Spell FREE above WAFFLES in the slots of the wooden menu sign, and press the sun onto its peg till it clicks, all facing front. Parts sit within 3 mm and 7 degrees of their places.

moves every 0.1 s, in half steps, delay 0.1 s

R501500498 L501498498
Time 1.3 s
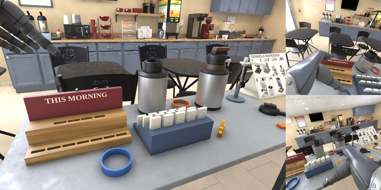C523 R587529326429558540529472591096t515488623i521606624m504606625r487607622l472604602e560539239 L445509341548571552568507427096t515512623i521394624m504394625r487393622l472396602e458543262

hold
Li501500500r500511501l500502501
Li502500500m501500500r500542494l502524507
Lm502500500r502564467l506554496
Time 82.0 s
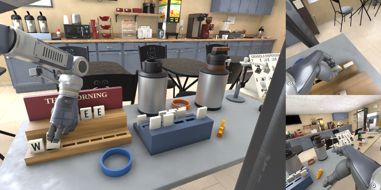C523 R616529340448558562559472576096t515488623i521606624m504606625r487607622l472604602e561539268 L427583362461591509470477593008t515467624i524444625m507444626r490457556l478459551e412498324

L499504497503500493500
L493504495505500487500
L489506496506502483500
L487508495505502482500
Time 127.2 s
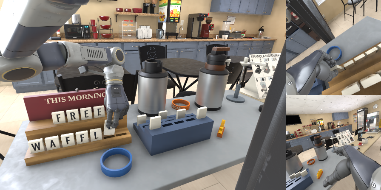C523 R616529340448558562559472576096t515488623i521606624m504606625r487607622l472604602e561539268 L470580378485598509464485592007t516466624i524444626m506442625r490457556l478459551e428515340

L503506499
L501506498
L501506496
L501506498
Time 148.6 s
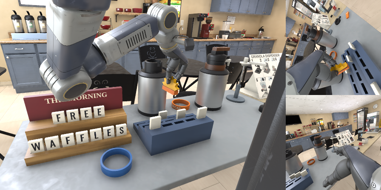C523 R616529340448558562559472576096t515488623i521606624m504606625r487607622l472604602e561539268 L524544398480596518420494440007t516467624i525445626m507443625r490458556l478458551e452528346

L399484500500450500500e478512457
L397484499500450500500
L397484499499450502500
L399484500499452502500
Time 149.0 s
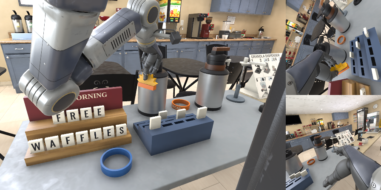C523 R616529340448558562559472576096t515488623i521606624m504606625r487607622l472604602e561539268 L501541398476597509449495414007t516467624i525445626m507443625r490458556l478458551e447532336

L399484500499454502500
L399484500500454500500e485498477
L399482502500456500500e481496482
L397482501499458502500e482494485
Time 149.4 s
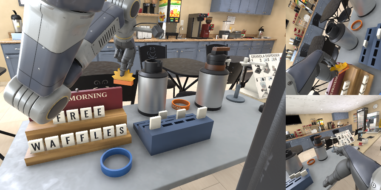C523 R616529340448558562559472576096t515488623i521606624m504606625r487607622l472604602e561539268 L478537398474597500483495402007t516467624i525445626m507443625r490458556l478458551e445533329

L397482499499460502500e482494487
L397482499502462501500e481492488
L399482500502464501500e478492490
L400488498499468502500e481490488
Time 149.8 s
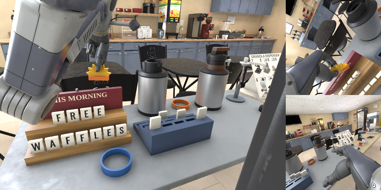C523 R616529340448558562559472576096t515488623i521606624m504606625r487607622l472604602e561539268 L456534398476597493513496401007t516467624i525445626m507443625r490458556l478458551e441532326

L409508497499472502500e491500477
L423530499502476501500e505510470
L456538498502484501500
L484536498499492502500
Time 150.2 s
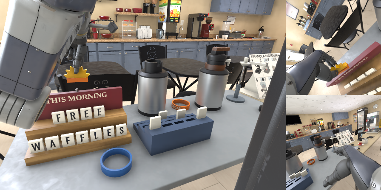C523 R616529340448558562559472576096t515488623i521606624m504606625r487607622l472604602e561539268 L437537398477597488533495406007t516467624i525445626m507443625r490458556l478458551e439532321

L500522500
L503506499
L501498498502500501500
hold
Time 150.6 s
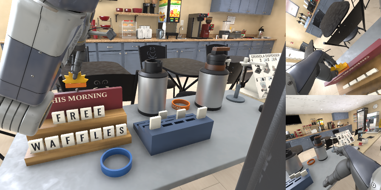C523 R616529340448558562559472576096t515488623i521606624m504606625r487607622l472604602e561539268 L436541398477596487535495406007t516467624i525445626m507443625r490458556l478458551e441534318

L501498496502498501500
L501502498505492498500
L498504499508486495500
L498506499506490496500
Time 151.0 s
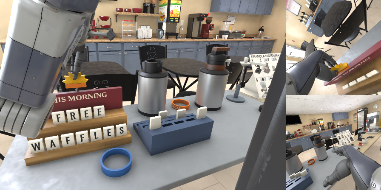C523 R616529340448558562559472576096t515488623i521606624m504606625r487607622l472604602e561539268 L436542398479597488538497408007t516467624i525445626m507443625r490458556l478458551e442535318

L501506498
L501506498
L501506498
L501508498
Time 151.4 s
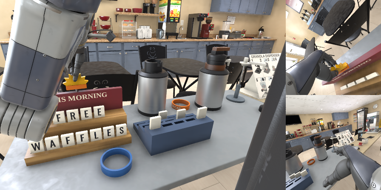C523 R616529340448558562559472576096t515488623i521606624m504606625r487607622l472604602e561539268 L436543398480597489541498409007t516467624i525445626m507443625r490458556l478458551e444536316

L501508498
L501508498
L501508498
hold
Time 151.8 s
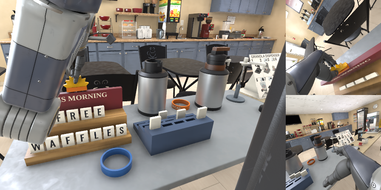C523 R616529340448558562559472576096t515488623i521606624m504606625r487607622l472604602e561539268 L436546399480597489541498409007t516467624i525445626m507443625r490458556l478458551e446537315

hold
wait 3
L501500496
hold
L503498497
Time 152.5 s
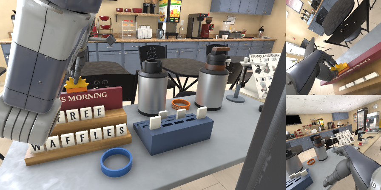C523 R616529340448558562559472576096t515488623i521606624m504606625r487607622l472604602e561539268 L436546398480597489541499409007t516467624i525445626m507443625r490458556l478458551e446537315

hold
hold
L501506498t504482494i497510496m499508496
L501514496t505468485i495518492m498515492r500500501l500500501
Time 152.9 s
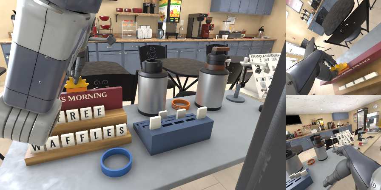C523 R616529340448558562559472576096t515488623i521606624m504606625r487607622l472604602e561539268 L436546398480597489541498409007t516467624i525445626m507443625r490458556l478458551e446537315

L502520494t508454472i493525487m498522487
L501526496t509453470i494527486m499523486
L500530496t509454470i495527485r500499499
L501538496l500500499
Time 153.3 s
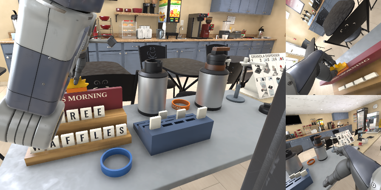C523 R617529340447558562559472576096t515488623i521606624m504606625r487607622l472604602e561539268 L436547398479597491541500409005t514465624i524445626m505444624r490458557l478458552e448538314

L501544496e517508483
L501550496
hold
L501550496
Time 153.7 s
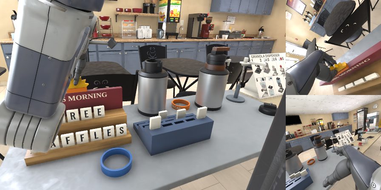C523 R617529339447558562559472576096t515488623i521606624m504606625r487607622l472604602e561538268 L436547398478597493541503409004t514464623i524445626m506444624r490457556l478458551e449538312

hold
hold
L501536496
L501524498
L501512498
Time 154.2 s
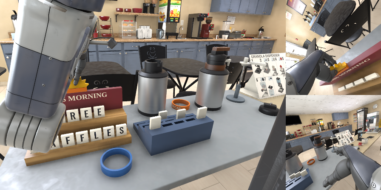C523 R617530339447558562559472576096t515488623i521606624m504606625r487607622l472604602e561538268 L436547398478597492541502409004t514464623i525445626m506444624r490457556l478458551e449538313

L501500498
L501496498
L501494498
hold
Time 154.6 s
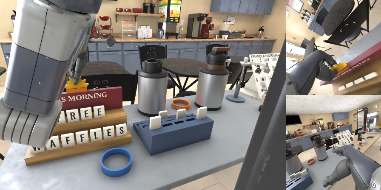C523 R616529340448558562559472576096t515488623i521606624m504606625r487607622l472604602e561539268 L436547398480597490541499409005t515465623i525445626m506444624r490457556l478458551e447538314

L501494498
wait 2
L503496499t503474489i496514494m499512494
Lt500499500i500500501m500501500
Lt500501500i500498500m500499500
L501494496t500502500i500497500m500497500
